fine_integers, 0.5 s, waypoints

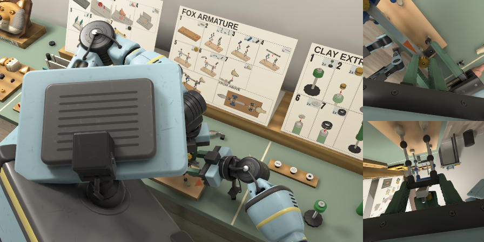R 412 115 118, -38 83 -41, -91 -41 0, 53. L 412 117 145, 0 0 -100, 86 -52 0, 19. Base. Camera 60 -355 991, 37 53 -76, 80 -60 -3
41244,11479,11818,-18745,12056,12172,5320,41172,11679,14522,-27332,-15408,35,1882,0,0,0

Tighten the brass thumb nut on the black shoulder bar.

41242,11501,11799,-18765,12031,12152,4325,41188,11657,14553,-31399,876,-26,1282,0,31,2
